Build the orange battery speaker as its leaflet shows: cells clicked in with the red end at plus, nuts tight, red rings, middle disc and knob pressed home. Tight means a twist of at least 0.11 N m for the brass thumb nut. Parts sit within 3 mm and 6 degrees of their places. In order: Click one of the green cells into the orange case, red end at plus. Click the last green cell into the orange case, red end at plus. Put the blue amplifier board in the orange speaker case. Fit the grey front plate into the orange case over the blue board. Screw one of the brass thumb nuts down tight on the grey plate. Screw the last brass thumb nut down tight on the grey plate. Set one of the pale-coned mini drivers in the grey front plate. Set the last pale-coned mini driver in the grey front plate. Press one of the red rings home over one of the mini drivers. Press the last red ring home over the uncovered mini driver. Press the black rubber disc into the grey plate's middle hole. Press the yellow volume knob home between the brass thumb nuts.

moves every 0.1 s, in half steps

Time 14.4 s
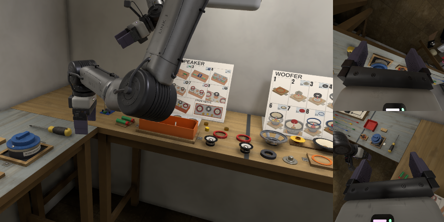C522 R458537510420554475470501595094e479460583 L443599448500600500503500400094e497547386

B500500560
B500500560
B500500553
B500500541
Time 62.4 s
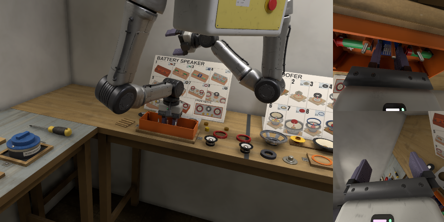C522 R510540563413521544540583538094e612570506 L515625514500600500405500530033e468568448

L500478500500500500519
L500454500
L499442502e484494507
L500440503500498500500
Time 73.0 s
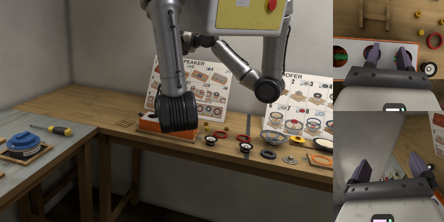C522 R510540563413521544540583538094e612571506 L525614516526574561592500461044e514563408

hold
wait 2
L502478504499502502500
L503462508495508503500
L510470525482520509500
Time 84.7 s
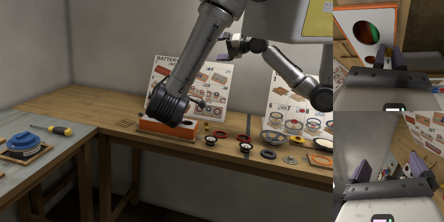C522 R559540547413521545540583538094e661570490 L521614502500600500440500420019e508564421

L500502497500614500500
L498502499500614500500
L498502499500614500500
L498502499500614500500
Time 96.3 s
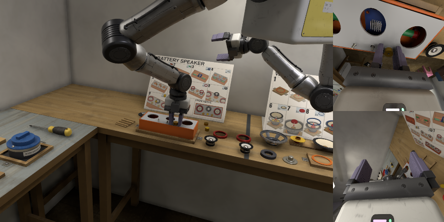C522 R559540547413521545540583538094e661571490 L521615502500600500596500473027e469528453

L502500501500474500500
L500500500500440500500
L500500500500412500500
L499500502500394500500
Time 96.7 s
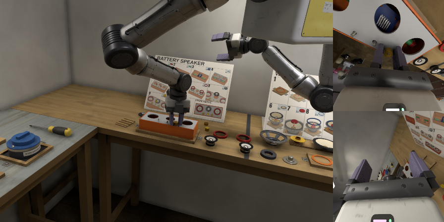C522 R559540547413521545540583538094e661571490 L521615503500600500598500522027e470532450

L499500502500386500500
L498500499500386500500
L497500497500386500500
L500500497500386500500
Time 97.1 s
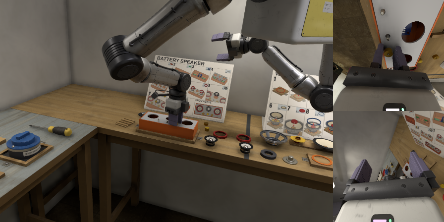C522 R559540547413521545540583538094e661571490 L520614502501600500547500588027e474538442

L500500497499384502500
L501500498499384502500
L500500500502386501500
L501500498502386501500
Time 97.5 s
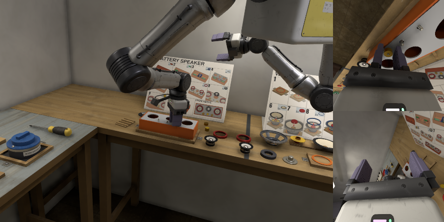C522 R559540547413521545540583538094e661571490 L520614502500600500463500593027e479545435

L501500498500384500500
L503500500500386500500
L501500498500386500500e534530476
L501500498500386500500
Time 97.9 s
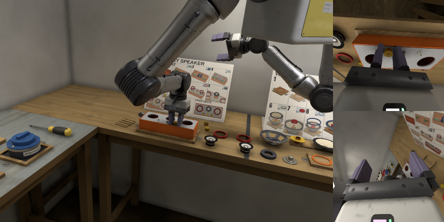C522 R559541547413521545540583538094e661571490 L520614502500600500406500533027e486552429

L502500501500384500500
L502502501500384500500
L503502500500386500500
L503500500500386500500
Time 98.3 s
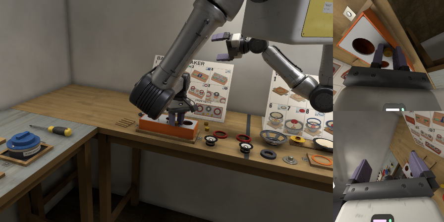C522 R559540547413521545540583538094e661571490 L521615502501600500409500459027e497559424

L502498501500386500500
L502500501499386502500
L502500501499386502500e572528490
L502500501500384500500
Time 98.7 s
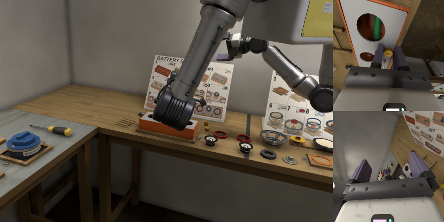C522 R559540547413521545540583538094e661571490 L521614502501600500483500401027e512566421

L500500503502386501500
L502500501499386502500
L500500503500386500500e587518509
L499500502500386500500
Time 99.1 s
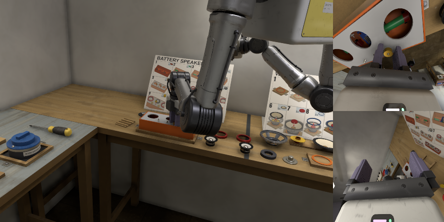C522 R559541547413521545540583538094e661571490 L521614502501600500564500423027e531571421

L499500502499400502500
L502500501499418502500e567502517
L500500503500450503500
L497500500502480501500
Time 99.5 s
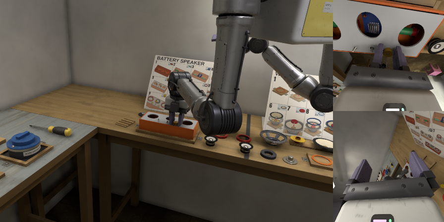C522 R559540547413521545540583538094e661571490 L521614503500600500593500464027e545572425

hold
hold
L502498501500502500487
hold
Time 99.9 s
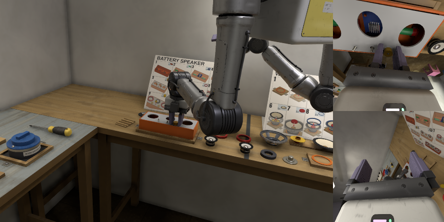C522 R559540547413521545540583538094e661571490 L521614502500600500593500464027e546572425

L500500500
hold
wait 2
L500500500500502500493
L500500500500526500504
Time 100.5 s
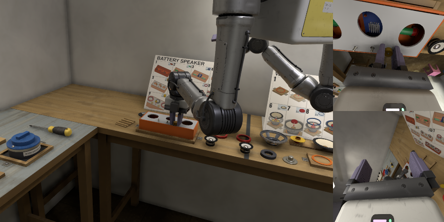C522 R559540547413521545540583538094e661571490 L521614503500600500593500464020e546572425

L500500500500560500500
L500500500500586500500e425496483
L501500498500600500500
L501500498500608500500
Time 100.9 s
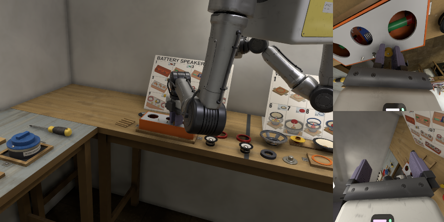C522 R559540547413521545540583538094e661571490 L521614502500600500558500418020e532571421

L501500498500610500500e409482493
L500500497500608500500
L498500499500608500500
L498500499500608500500
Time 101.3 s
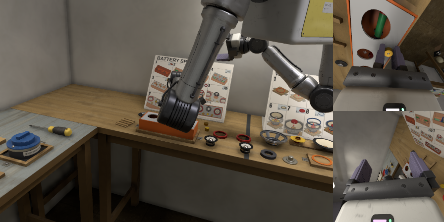C522 R559540547413521545540583538094e661571490 L521614502500600500480500402020e514567421

L498502499500610500500
L498502499500610500500
L498502499500608500500e432466518
L498502499500608500500
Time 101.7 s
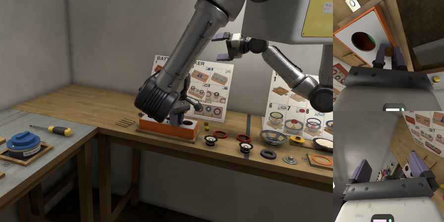C522 R559540547413521545540583538094e661571490 L521614502500600500415500448020e499560424

L498502499500610500500
L497502500500610500500
L497502500500608500500
L497502500500608500500
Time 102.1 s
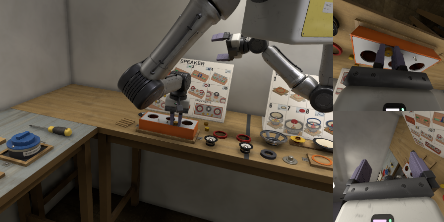C522 R559540547413521545540583538094e661571490 L521614502500600500404500527020e488553429

L497502500500610500500
L497502500500610500500
L499502502500608500500
L499502502500608500500
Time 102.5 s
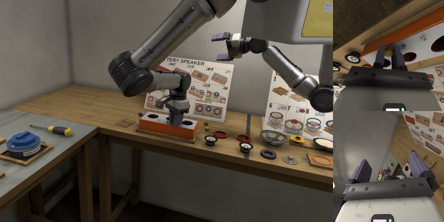C522 R559540547413521545540583538094e661571490 L520614502500600500454500589020e480546434

L499502502500610500500
L499502502502610501500
L499502502502610501500
L499502502500608500500
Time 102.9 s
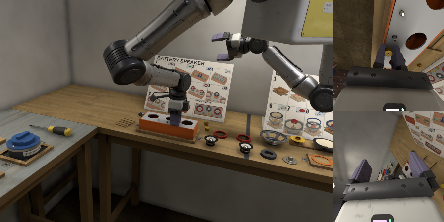C522 R559540547413521545540583538094e661571490 L520614502500600500533500594020e475540440

L499502502500608500500
L502502501502610501500
L502502501502610501500
L502502501500608500500
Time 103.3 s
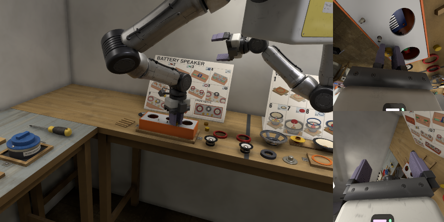C522 R559540547413521545540583538094e661571490 L521614503500600500591500541020e471534447

L500502500500608500500
L500502500500588500500
L500502500500560500500
L500502500500532500500
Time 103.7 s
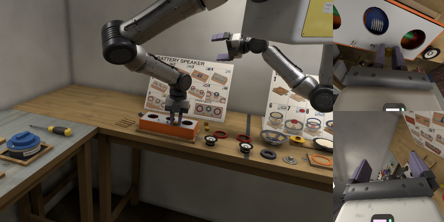C522 R559540547413521545540583538094e661571490 L521614503501600500598499482020e469529453

L500502500502514501500
hold
hold
L500500500500500500500
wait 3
L500500500500500500510
L500500500500500500507
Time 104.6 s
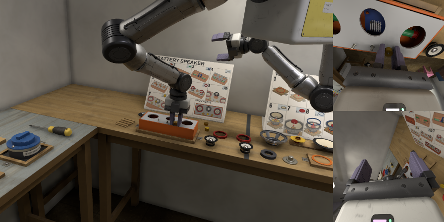C522 R559540547413521545540583538094e661571490 L521615502500600500596500472020e469528453

hold
hold
hold
hold
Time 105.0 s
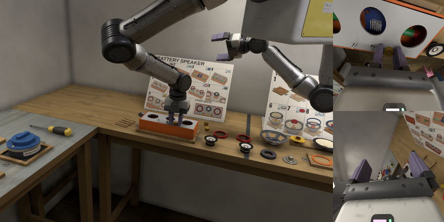C522 R559540547413521545540583538094e661571490 L520615502500600500596500472027e469528453

hold
hold
L500500500500500500487
hold
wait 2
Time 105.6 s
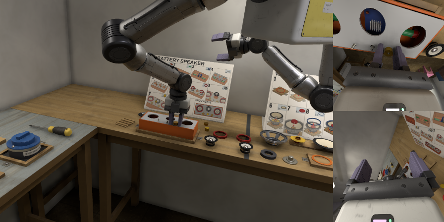C522 R559540547413521545540583538094e661571490 L521615502500600500596500472025e469528453

hold
hold
hold
L500500500500506500493
L500500503500516500504
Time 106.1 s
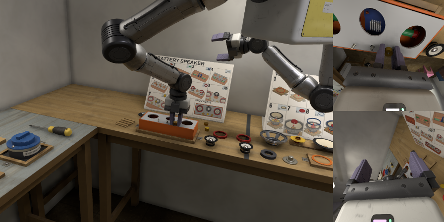C522 R559540547413521545540583538094e661571490 L521615502500600500596500471020e469528453

L500500503500524500500
L502500501500528500500
L502500501500520500500
L500500500500510500500
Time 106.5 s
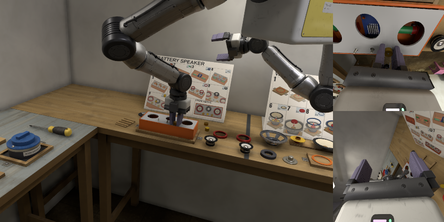C522 R559540547413521545540583538094e661571490 L521615503500600500589500455020e469527455

hold
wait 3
L500500500500500500510
L500500500500500500507
hold
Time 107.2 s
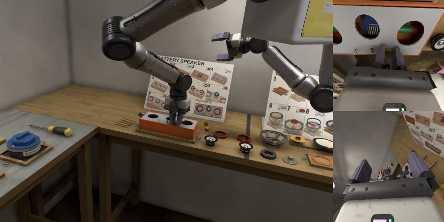C522 R559540547413521545540583538094e661571490 L521615503500600500589500454021e469527455

hold
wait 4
L500500500500500500487
hold
hold
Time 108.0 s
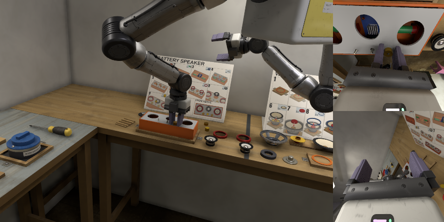C522 R559540547413521545540583538094e661571490 L521615503500600500589500454020e469527455

hold
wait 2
L500500500500502500493
L500500500500512500504
L501500498500522500500
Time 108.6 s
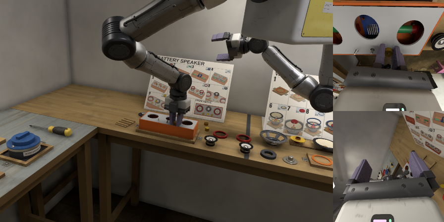C522 R559540547413521545540583538094e661571490 L521615503500600500588500453019e469526455

L501500498500528500500
L501500498500526500500
L500500500500516500500
hold
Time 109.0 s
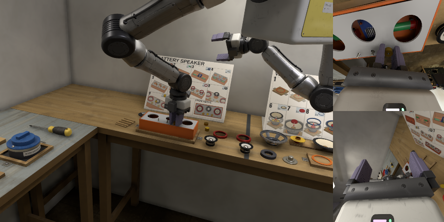C522 R559540547413521545540583538094e661571490 L521615502500600500579500438020e468525457

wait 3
L502500501500502500510
L502500501500502500507
hold
hold
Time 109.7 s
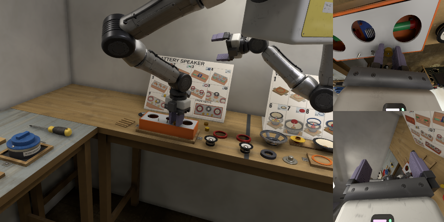C522 R559540547413521545540583538094e661571490 L521615503500600500578500438028e468525457

hold
hold
hold
hold
L502478501500494500509
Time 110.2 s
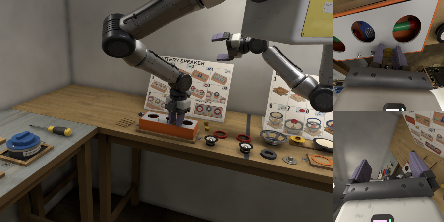C522 R559540547413521545540583538094e661571490 L521614503500600500578500438027e468525457

L506458505500484500500
L515462516500458500500
L526478525500430500500
L537496531500410500500
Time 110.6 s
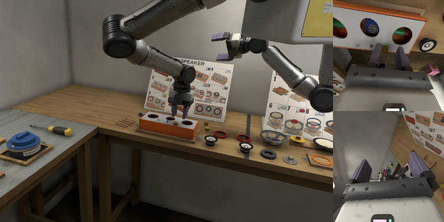C522 R559540547413521545540583538094e661571490 L525607507500600500596500472036e469525457

L540506536500402500500
L540508536500400500500
L540508536500398500500
L540510536500398500500
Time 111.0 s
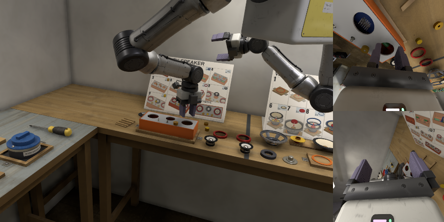C522 R559540547413521545540583538094e661571490 L533609514500600500593500537036e477536460

L540510536500398500500
L539510538500398500500
L539510538500398500500
L540508536502398501500
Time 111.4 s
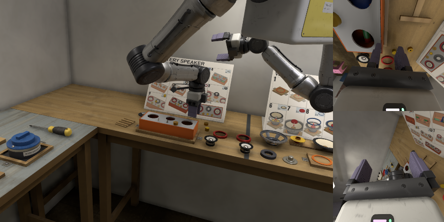C522 R559540547413521545540583538094e661571490 L541611522500600500541500591036e489546462

L540508536502398501500
L540510536500398500500
L540510536500398500500
L540508536500398500500
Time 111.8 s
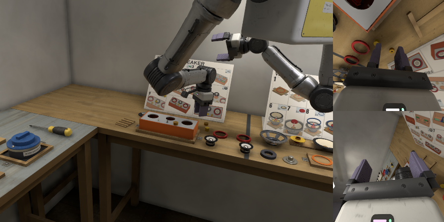C522 R559540547413521545540583538094e661571490 L551613531500600500458500591036e504555463

L540510536502398501500
L538514535502402501500
L535522533500412500500
L525530524500436500500
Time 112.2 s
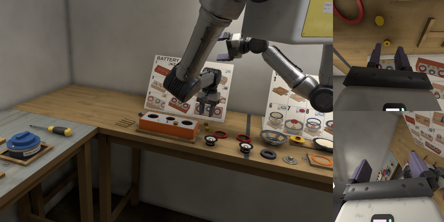C522 R559540547413521545540583538094e661571490 L559617538500600499410501543036e520561466

L515536513502460501500
L506524505502480501500
L502510501
hold
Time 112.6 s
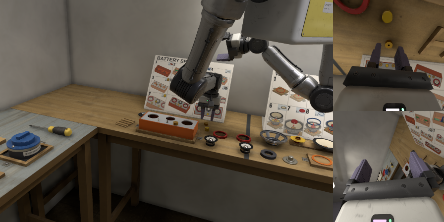C522 R559540547413521545540583538094e661571490 L560622539500600500405500531036e526562466

hold
hold
L500518500
L499536502
L502540501
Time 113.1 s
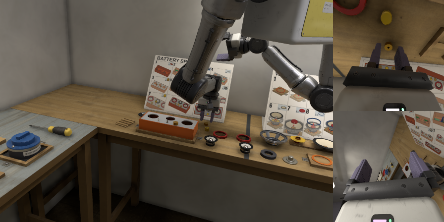C522 R559540547413521545540583538094e661571490 L560625539500600500405500531036e527562467

L500532500
L500518500
L500506500
hold
